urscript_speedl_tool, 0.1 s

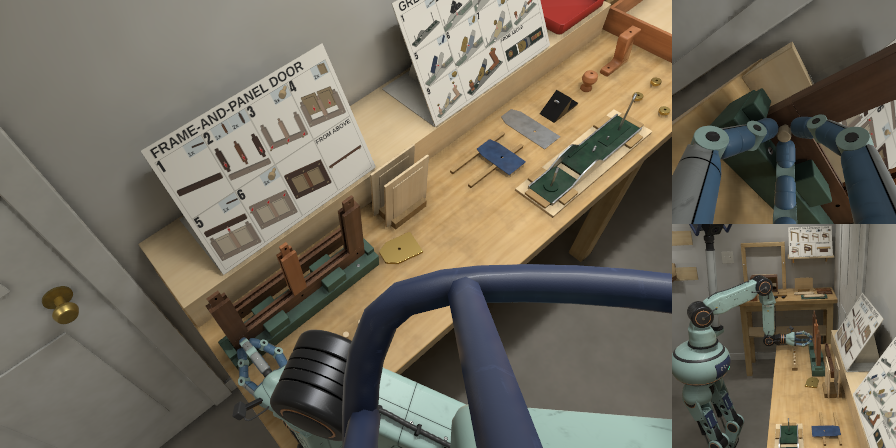R -272 979 385, -63 6 77, 65 -50 57, 14, tips 0 -15 145, 14 8 146, -11 8 146. Base. Camera 1890, -8 82 56, 100 10 0

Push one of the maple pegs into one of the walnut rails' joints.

speedl(in_tool([0.000, 0.000, 0.000, 0.00, 0.00, 0.00]), a=5)
rq_move(224)
set_thumb([0.000, 0.000, 0.000])
set_index([0.000, 0.000, 0.000])
set_middle([0.000, 0.000, 0.000])
set_base([0.000, 0.000, 0.00])
